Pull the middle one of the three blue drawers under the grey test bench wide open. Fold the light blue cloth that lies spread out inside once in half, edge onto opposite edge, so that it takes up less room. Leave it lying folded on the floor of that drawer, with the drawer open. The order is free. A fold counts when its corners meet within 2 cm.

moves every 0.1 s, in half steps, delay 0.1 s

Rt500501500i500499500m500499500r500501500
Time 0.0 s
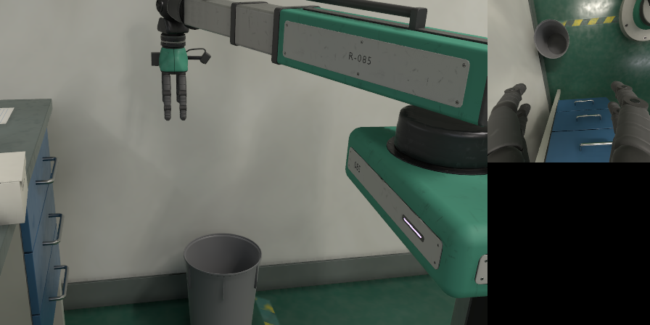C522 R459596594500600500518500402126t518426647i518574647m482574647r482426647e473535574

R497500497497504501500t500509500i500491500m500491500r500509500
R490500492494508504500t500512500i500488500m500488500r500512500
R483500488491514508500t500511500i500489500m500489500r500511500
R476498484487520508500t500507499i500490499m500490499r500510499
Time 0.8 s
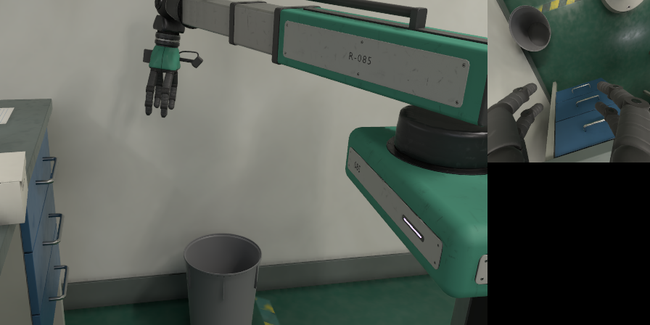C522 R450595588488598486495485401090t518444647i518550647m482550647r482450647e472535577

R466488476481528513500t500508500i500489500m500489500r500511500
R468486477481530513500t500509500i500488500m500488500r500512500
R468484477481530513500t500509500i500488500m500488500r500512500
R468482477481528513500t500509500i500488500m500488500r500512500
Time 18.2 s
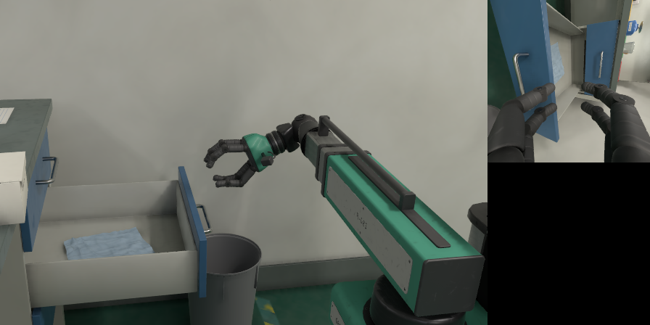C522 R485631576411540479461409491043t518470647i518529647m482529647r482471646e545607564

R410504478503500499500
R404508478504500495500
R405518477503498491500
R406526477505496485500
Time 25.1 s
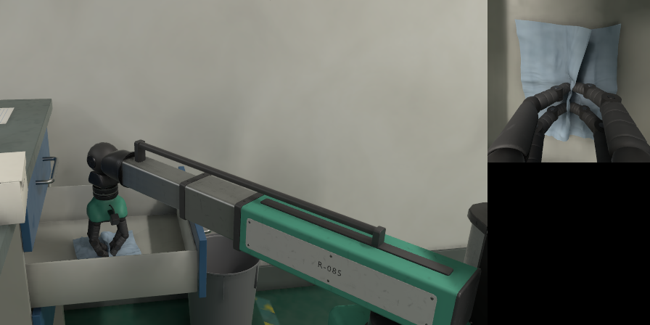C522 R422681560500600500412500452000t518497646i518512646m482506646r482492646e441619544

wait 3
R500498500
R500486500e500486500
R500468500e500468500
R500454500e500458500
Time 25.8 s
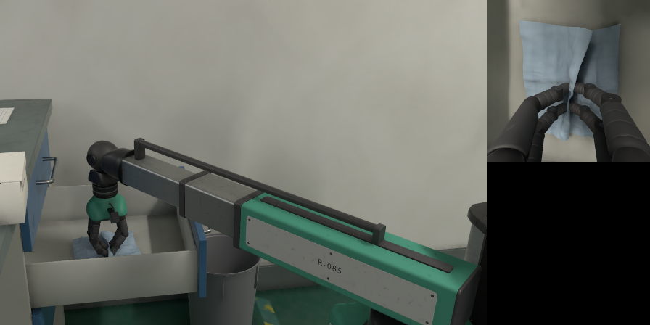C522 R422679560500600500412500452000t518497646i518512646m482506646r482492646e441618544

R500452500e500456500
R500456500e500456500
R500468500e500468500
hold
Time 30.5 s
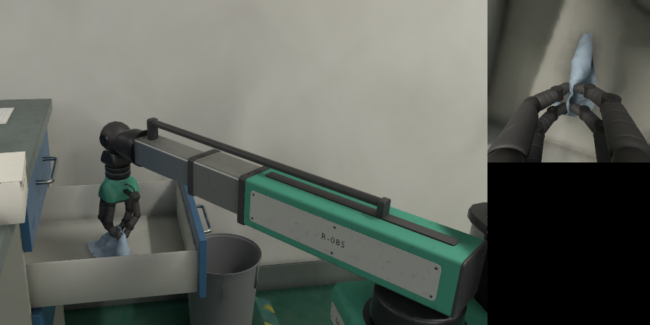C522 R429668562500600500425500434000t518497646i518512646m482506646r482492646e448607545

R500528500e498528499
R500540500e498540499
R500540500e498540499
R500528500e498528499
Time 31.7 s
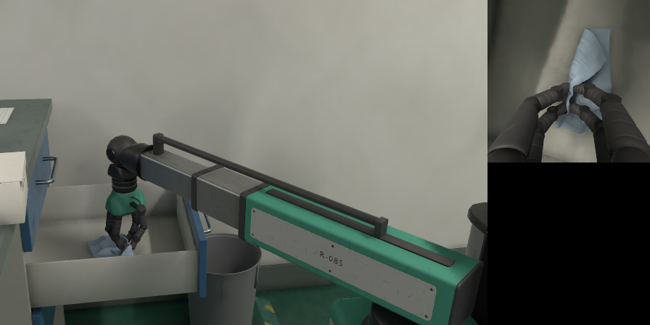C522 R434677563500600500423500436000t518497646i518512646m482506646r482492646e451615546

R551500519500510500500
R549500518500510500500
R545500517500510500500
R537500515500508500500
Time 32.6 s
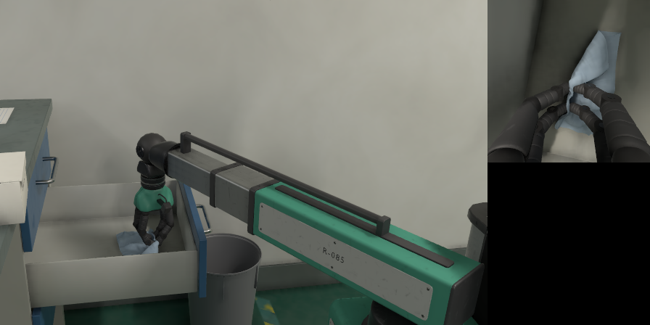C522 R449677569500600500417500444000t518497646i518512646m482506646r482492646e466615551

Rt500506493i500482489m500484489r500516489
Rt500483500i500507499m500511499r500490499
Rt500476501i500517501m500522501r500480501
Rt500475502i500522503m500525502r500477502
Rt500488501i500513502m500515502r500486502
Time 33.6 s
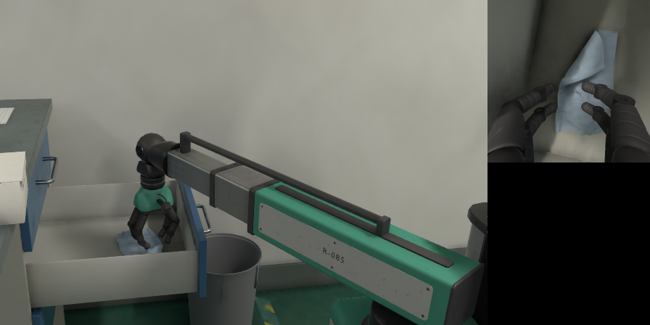C522 R449677569500600500417500444040t518472647i518528646m482528647r482472646e466615551

R505500504
R509500505
R509500505
R507500504
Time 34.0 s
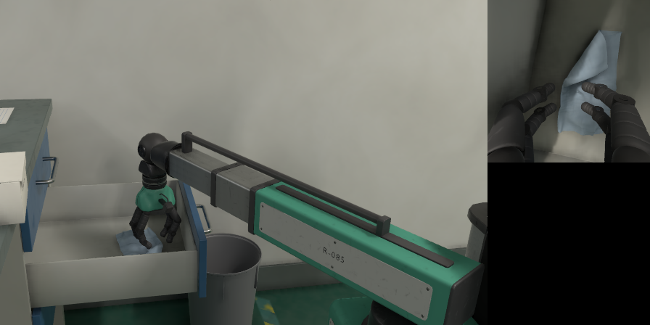C522 R450677570500600500417500444040t518472647i518528646m482528647r482472646e467615551

hold
hold
hold
R500496500
R500482500e500482500
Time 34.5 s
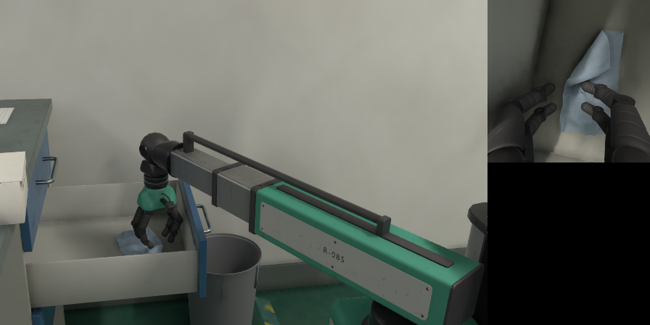C522 R450677570500600500417500444040t518472647i518528646m482528647r482472646e468615552

R500466500e500466500
R500452500e500458500
R500446500e500456500
R500448500e500456500
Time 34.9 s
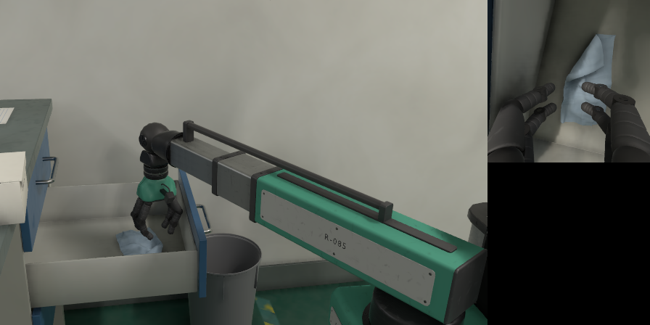C522 R450669570500600500417500444040t518472647i518528646m482528647r482472646e468609552

R500456500e500456500
R500470500e500470500
hold
R500502500
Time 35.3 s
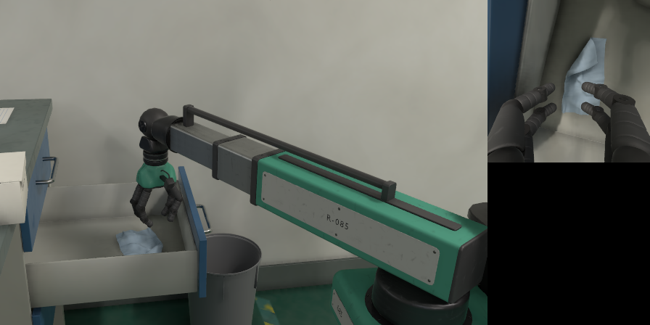C522 R450662570500600500417500444040t518472647i518528646m482528647r482472646e468600552

hold
hold
R493500496500506500500t500496500i500505500m500505500r500496500
R484500491499512502500t500487500i500513500m500513500r500488500
R471500486499518504500t500480500i500520500m500521500r500480500
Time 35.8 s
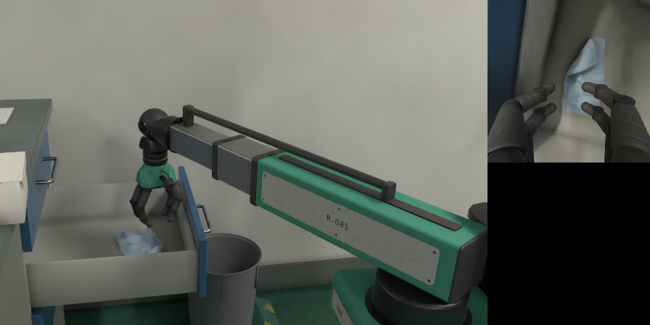C522 R450662570500600500416500445042t518471647i518529646m482529647r482471646e467600552

R461500483498524506500t500476500i500525500m500525500r500475500
R456500479498528506500t500483500
R453500476498530506500
R451500475498530506500
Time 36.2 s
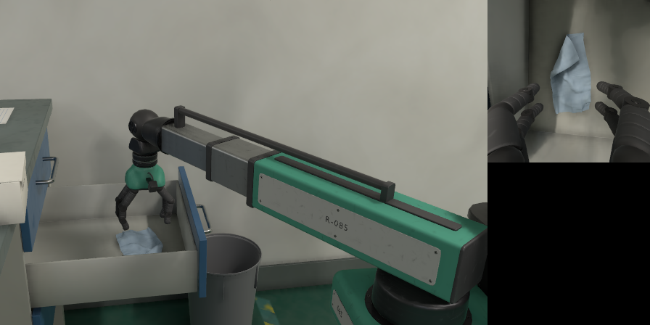C522 R442662566496600499408496460093t518445647i518554647m482554647r482446647e462600549

R451500475498530506500t500499500
R454500478498528506500r500499500
R460500480498526506500
R469500485498520506500
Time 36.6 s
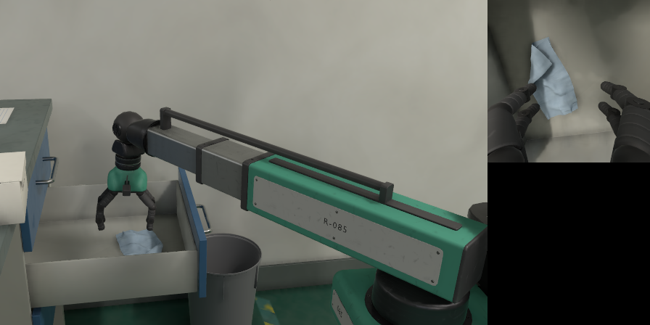C522 R432662561492600499402492482099t518442647i518557646m482557647r482443647e455600545

R480500491499514504500
R489500494
hold
hold
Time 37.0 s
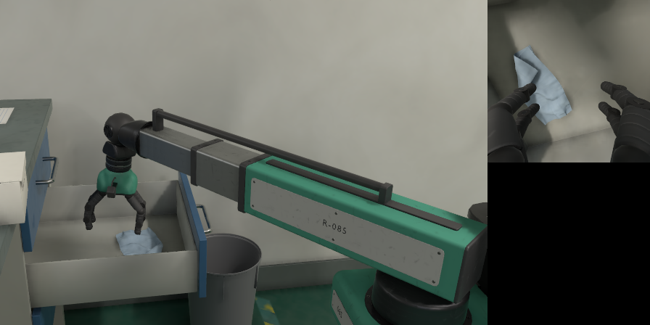C522 R426662558490599499401490494099t518442647i518557646m482557647r482442647e452600543

hold
R500504500
R500516500e500518500
R500534500e500532500
R500548500e500542500
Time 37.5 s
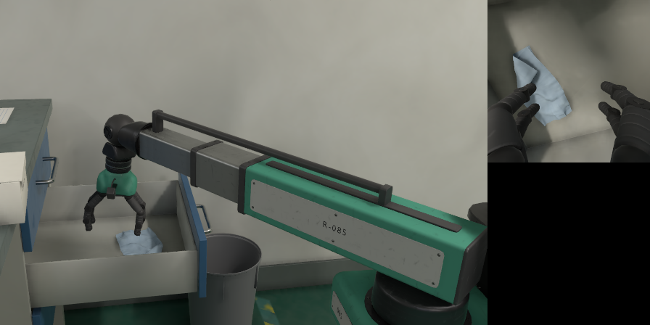C522 R426663558490599499401490493099t518442647i518557646m482557647r482442647e452602543

R500554500e498546499
R500556500e498544499
R500550500e500544500
R500540500e502540501
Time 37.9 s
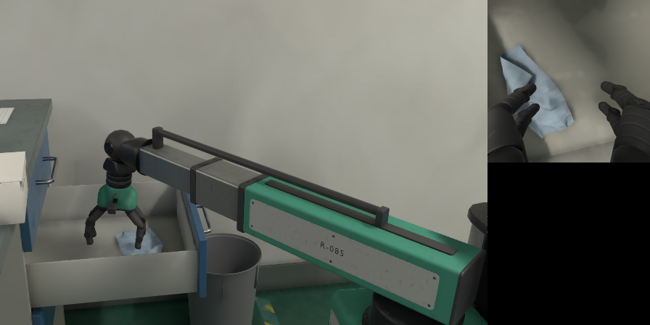C522 R426673558490600499401490493099t518442647i518557646m482557647r482442647e452612543

hold
hold
hold
R513500500
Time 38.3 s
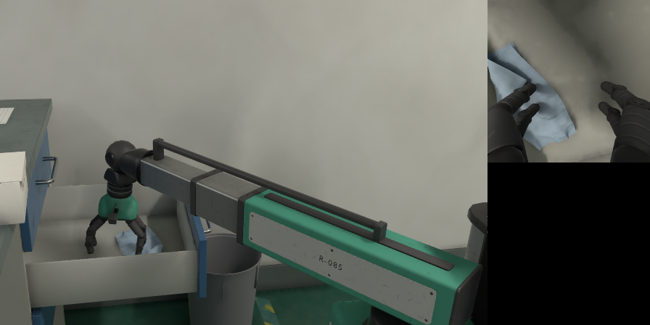C522 R426678558490599499401490493099t518442647i518557646m482557647r482442647e452617543

R526500498
R533500496
R533500496
R532500498
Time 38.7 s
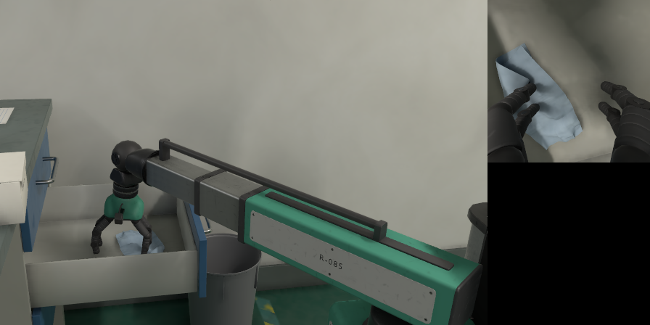C522 R431678558490599499401490493099t518442647i518557646m482557647r482442647e456617542

R532500498
R530500497
R528500499
R517500499
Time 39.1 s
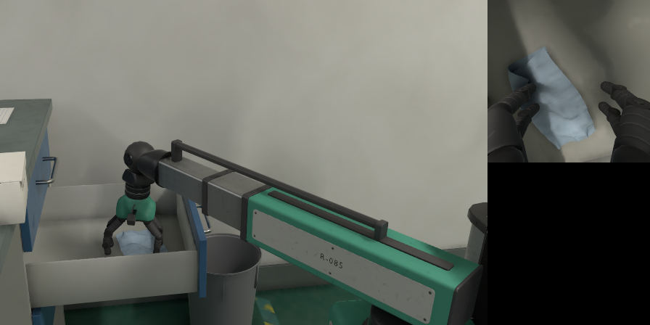C522 R438678557489599499401489493099t518442647i518557646m482557647r482442647e463617541

hold
hold
R512500496
R524500491
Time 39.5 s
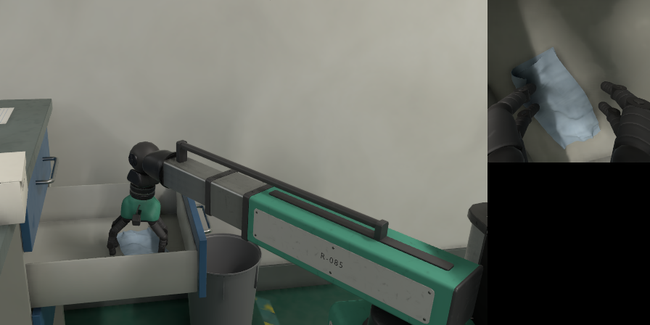C522 R440678557490599499401490493099t518442647i518557646m482557647r482442647e465617541

R528500491
R528500491
R529500489
R525500489
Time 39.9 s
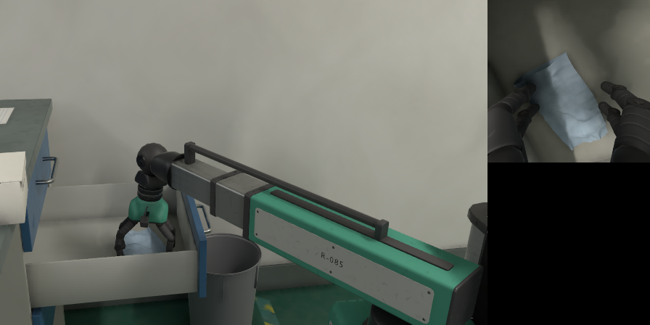C522 R446678555490599499401490493099t518442647i518557646m482557647r482442647e470617538

R515500494
hold
hold
hold
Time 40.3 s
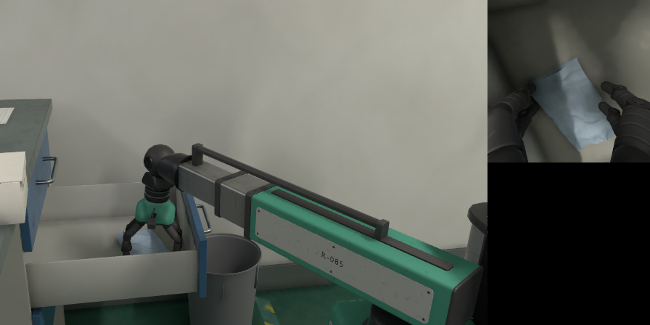C522 R449678554490599499401490493099t518442647i518557646m482557647r482442647e474617537

R500496500
R500482500e500482500
R500466500e500466500
R500454500e500458500
R500452500e500456500
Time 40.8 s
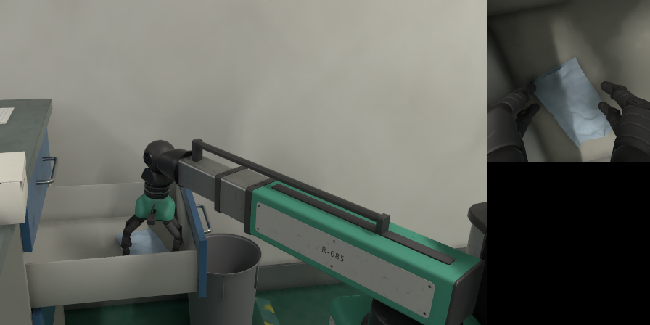C522 R449674554490599499401490493099t518442647i518557646m482557647r482442647e474613537

R500458500e500458500
R500472500e500472500
hold
hold
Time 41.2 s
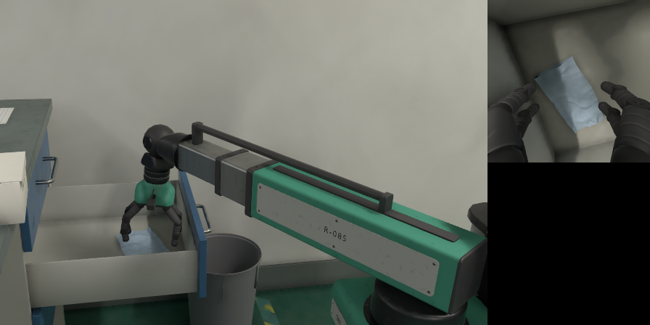C522 R449666554490599499401490493099t518442647i518557646m482557647r482442647e474604537

hold
hold
R497500503500506500500
R492500506501514498500
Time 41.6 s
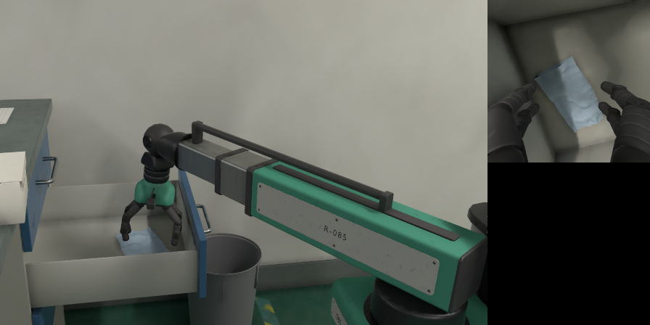C522 R449666554490599499401490494099t518442647i518557646m482557647r482442647e474605537

R486500510501524496500
R483500513499530496500
R480500515500534494500
R480500516502536494500
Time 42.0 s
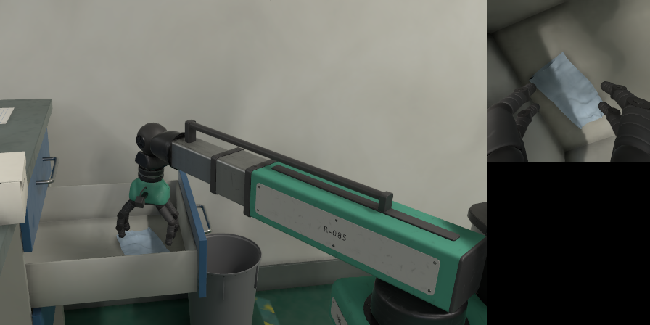C522 R446666556493600501401492513099t518442647i518557646m482557647r482442647e470605538

R480500516502536494500
R480500516502536494500
R480500516502536494500
R480500515500536494500
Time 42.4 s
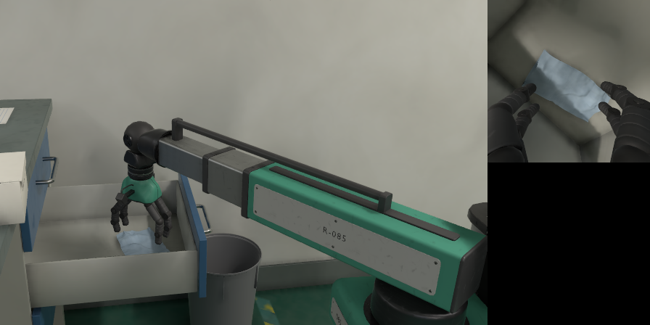C522 R442666560498600504408497540099t518442647i518557646m482557647r482442647e463605541

R478500514499536496500
R478500516501536496500
R480498516502536494500
R480498516502536494500
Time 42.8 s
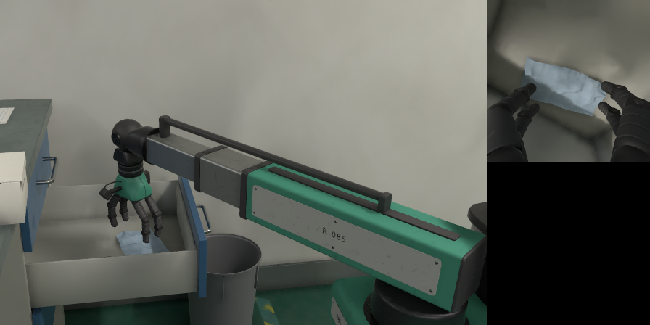C522 R437666563503600504423500563099t518442647i518557646m482557647r482442647e455605544

R480500516500536494500
R480500516500536494500
R479500518502536494500
R480498516502536494500
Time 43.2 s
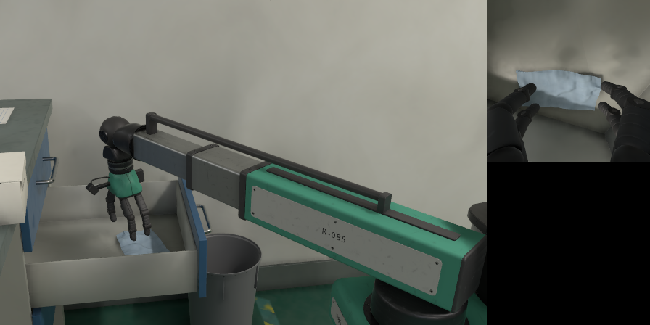C522 R433666567509600503443503582099t518442647i518557646m482557647r482442647e448605548

R480498516500536494500
R480498516502536494500
R480498516502536494500
R480498516501536496500
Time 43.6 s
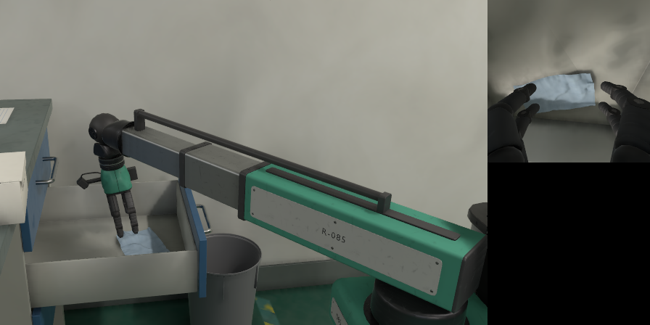C522 R429665571514599501468503595099t518442647i518557646m482557647r482442647e440605553

R480498516499536496500
R480498516500536494500
R479498518502536494500
R480498516502536494500
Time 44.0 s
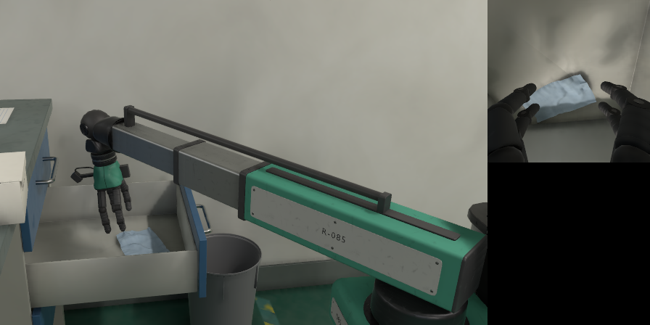C522 R424665574518598497496504600099t518442647i518557646m482557647r482442647e433605559

R480498516502536494500
R480498516500536494500
R480498516499536496500
R480498516502534494500
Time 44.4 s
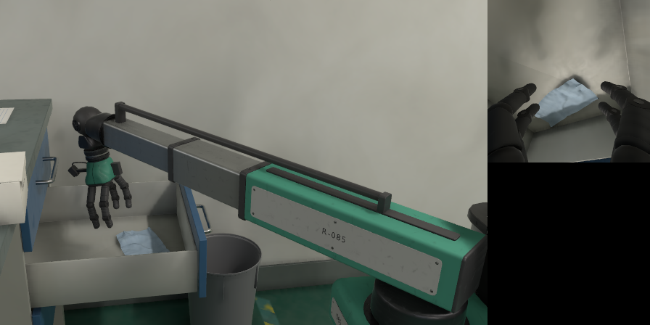C522 R420664578521598492524503597099t518442647i518557646m482557647r482442647e427605565

R482498517502534494500
R482498515501532496500
R487498513499524496500
R491498508499516497500
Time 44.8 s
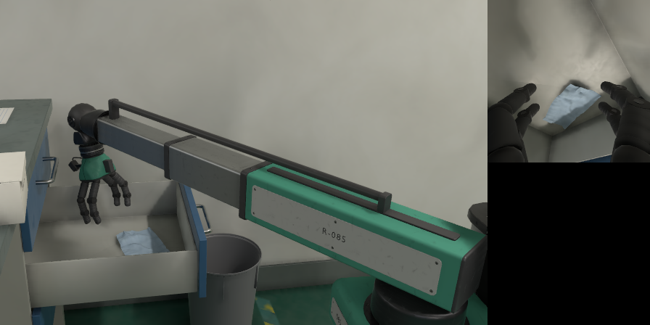C522 R416664581522597488547501588099t518442647i518557646m482557647r482442647e422605572

R496500505501510498500
R499500502
hold
hold
R503500499499492502500t500509500i500491500m500492500r500508500
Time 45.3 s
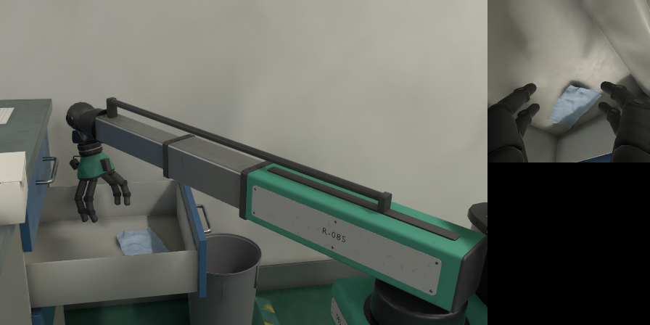C522 R415664582522596486552500585099t518442647i518557646m482557647r482442647e420605574

R504500499499486504500t500512500i500488500m500489500r500512500
R505500497499478504500t500510500i500488500m500489500r500512500
R508502496499472504500t500506500i500488500m500489500r500512500
R510502495499468504500i500488500m500488500r500512500
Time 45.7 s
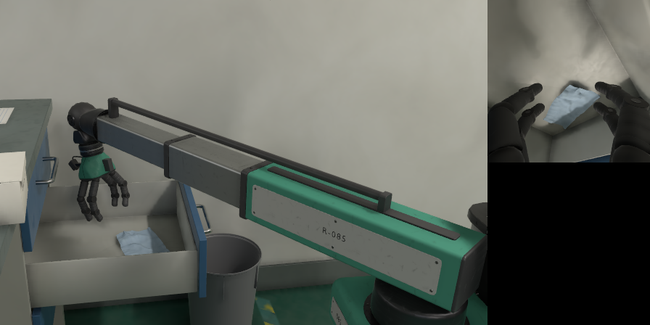C522 R416664582522597488543501590078t518453647i518547646m482548647r482453647e421604573

R512502496498466506500t500504500i500488500m500488500r500512500
R510502495498466506500t500506500i500488500m500488500r500512500
R509502497498466506500t500510500i500488500m500488500r500512500
R509502497498464506500t500512500i500494500m500489500r500510500
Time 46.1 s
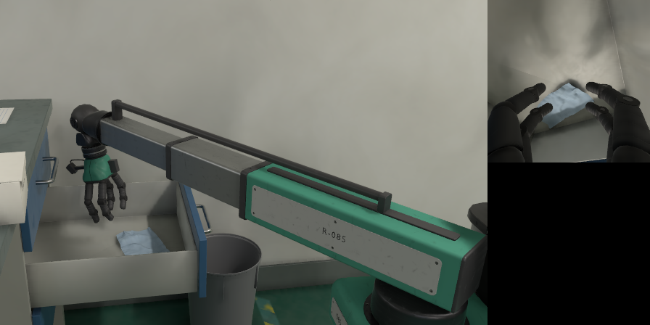C522 R418664581521598492519504598059t518458647i518533647m482534647r482467647e424604569

R512502496498466506500t500512500i500495500m500494500r500505500
R512502496498466506500t500505500i500498500
R512502496498466506500t500508497i500485496m500486496r500514496
R510502495498464506500t500504500i500498500m500499500r500502500
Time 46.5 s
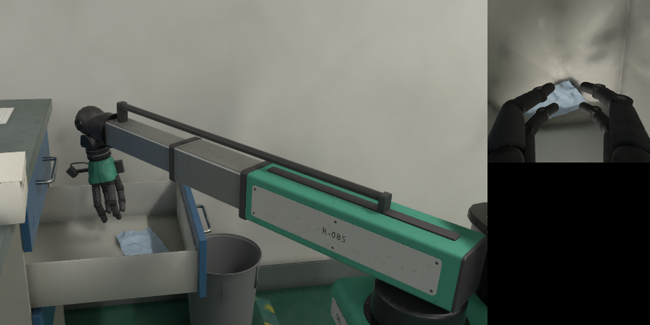C522 R421665580518598496492506600038t518472647i518525647m482524647r482475647e428604566

R510502495498464506500t500508498i500491497m500490497r500509497
R511502497498466506500t500515496i500482493m500482493r500518493
R511500497496466505500t500500501i500504501m500505501r500495501
R512500496497466503500i500511504
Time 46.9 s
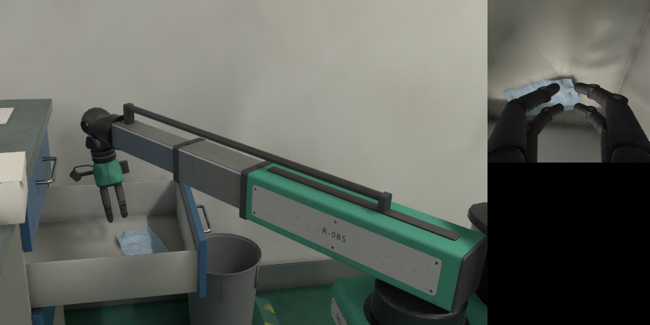C522 R423665579514599499466506594014t518482644i518512643m482512643r482488643e433604563

R510502495499466504500
R509502497498464506500
R511502497498464506500r500498501
R512500496498466506500
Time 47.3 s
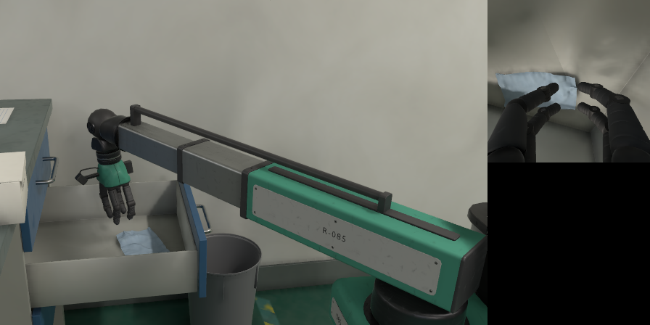C522 R425666578511599500442506581029t518477647i518522647m482522646r482478646e437604562

R510502495498466506500
R510502495498466506500
R512502496498466506500
R511500497498464506500
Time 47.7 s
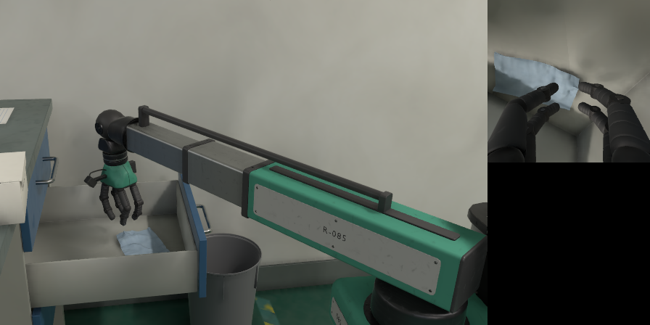C522 R428666578506600501422504563030t518477647i518523647m482523646r482477647e442604560

R511500497498464506500
R511500497496468505500
R509500497497470503500
R507500498499476504500
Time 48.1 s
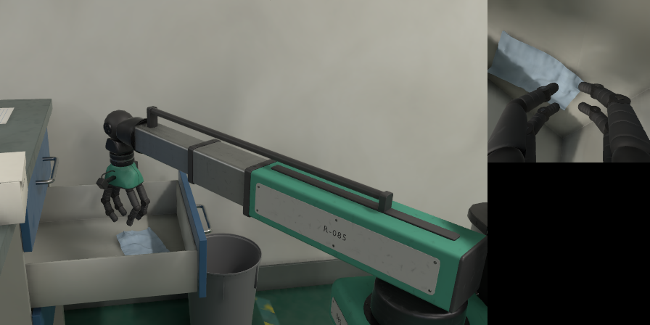C522 R430666577502600500409501540030t518477647i518523647m482523646r482477647e447604559

R505500497499484502500
hold
R500500500500498500500
hold
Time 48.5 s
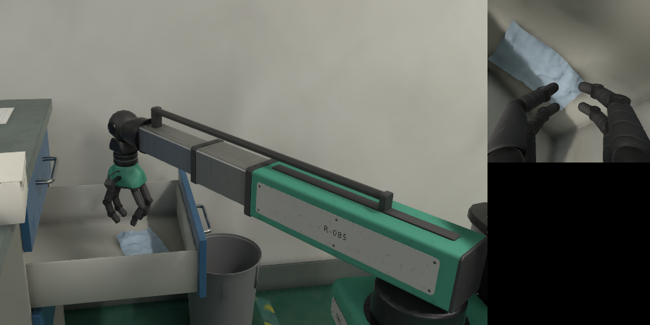C522 R431666576500600500404500528030t518477647i518523647m482523646r482477647e449604559

hold
R500502500
R500510500e501510498
R500526500e501526498
R500542500e501538498
